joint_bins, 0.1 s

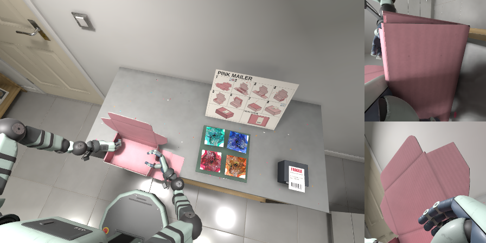R joints 34 37 74 63 -67 -35 -28, 428 -99 893, -2 100 1, 95 2 32, 36, tips 13 15 105, 18 63 105, 3 64 105, -11 65 102. L joints 90 22 12 97 -40 17 -138, 474 117 828, 62 -4 -78, 4 100 -1, 7, tips 10 -28 104, 17 -48 104, 4 -48 105, -11 -49 102. Torso joints 831. Base. Camera 290 -317 1819, 38 10 -92, 25 -97 0

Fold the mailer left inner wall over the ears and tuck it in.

126 126 130 123 127 126 129 116 128 128 128 128 128 128 128 128 128 128 128 128 130 128 127 131 128 129 128 16 127 131 129 128 128 128 128 127 128 128 128 128 128 128 128 128
